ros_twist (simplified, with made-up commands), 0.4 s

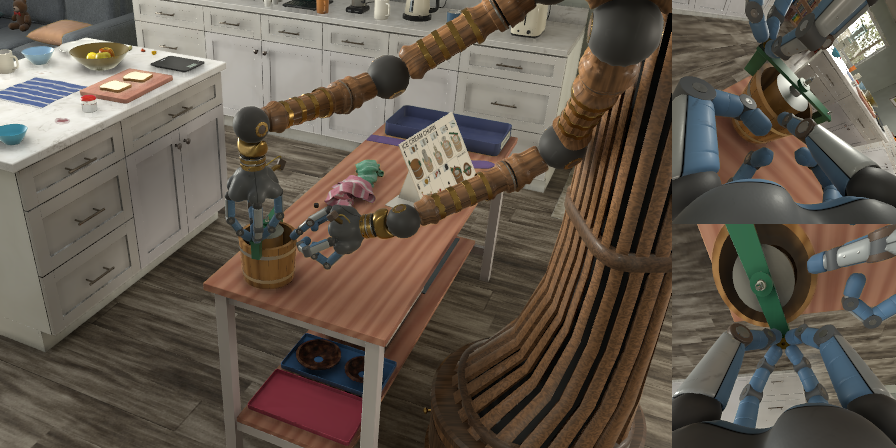R 779 18 828, 0 0 -100, -21 98 1, 15, tips 0 -18 178, 17 0 177, 0 16 177, -18 1 177. L 683 -43 787, 92 -25 -31, 30 -8 95, 15, tips 0 0 179, 34 0 132, 0 -34 132, -34 0 132. Base. Camera 615 1502 1714, -2 -87 -50, -100 1 2

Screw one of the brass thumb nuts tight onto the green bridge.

right_twist: {linear: {x: -0.001, y: -0.001, z: 0.002}, angular: {x: 0.00, y: -0.01, z: -1.92}}
right_gripper: {position: 0.000}
right_thumb: {thumb_x: 0.000, thumb_y: 0.000, thumb_z: 0.000}
right_index: {index_x: 0.000, index_y: 0.000, index_z: 0.000}
right_middle: {middle_x: 0.000, middle_y: 0.000, middle_z: 0.000}
right_ring: {ring_x: 0.002, ring_y: -0.003, ring_z: -0.002}
left_twist: {linear: {x: 0.000, y: 0.000, z: 0.000}, angular: {x: 0.00, y: 0.00, z: 0.00}}
left_gripper: {position: 0.000}
left_thumb: {thumb_x: 0.000, thumb_y: 0.000, thumb_z: 0.000}
left_index: {index_x: 0.000, index_y: 0.000, index_z: 0.000}
left_middle: {middle_x: 0.000, middle_y: 0.000, middle_z: 0.000}
left_ring: {ring_x: 0.000, ring_y: 0.000, ring_z: 0.000}
cmd_vel: {linear: {x: 0.000, y: 0.000}, angular: {z: 0.000}}
